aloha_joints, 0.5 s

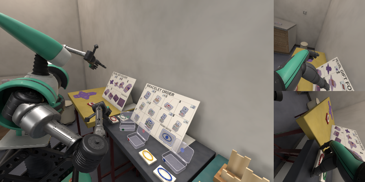R joints 67 38 -81 126 42 -51 -20, 402 68 17, 54 10 -84, -18 98 0, 58, tips 15 -4 125, 16 93 126, 6 45 63, -10 43 56, -22 42 51. L joints 25 132 11 138 -100 104 0, 393 412 354, 71 41 -58, 50 -86 0, 96, tips 15 12 123, 21 -106 124, 4 -106 125, -13 -107 122, -28 -104 102. Torso joints 194. Base. Camera 293 -753 521, 34 88 -32, 94 -35 3
[0.438, 2.298, 0.189, 2.411, -1.743, 1.819, 0.004, 1.00, 0.015, 0.012, 0.123, 0.021, -0.106, 0.124, 0.004, -0.106, 0.125, -0.013, -0.107, 0.122, -0.028, -0.104, 0.102, 1.174, 0.656, -1.421, 2.196, 0.729, -0.882, -0.356, 0.60, 0.015, -0.004, 0.125, 0.016, 0.093, 0.126, 0.006, 0.045, 0.063, -0.010, 0.043, 0.056, -0.022, 0.042, 0.051, 0.194, 0.000, 0.000, 0.000]

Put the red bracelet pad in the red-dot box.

[0.437, 2.299, 0.190, 2.411, -1.742, 1.819, 0.004, 1.00, 0.015, 0.012, 0.123, 0.021, -0.106, 0.124, 0.004, -0.106, 0.125, -0.013, -0.107, 0.122, -0.028, -0.104, 0.102, 1.349, 0.856, -1.222, 2.259, 1.304, -0.961, -0.562, 0.44, 0.015, 0.008, 0.127, 0.016, 0.081, 0.127, 0.006, 0.044, 0.062, -0.010, 0.044, 0.055, -0.021, 0.041, 0.052, 0.195, 0.000, 0.000, 0.000]
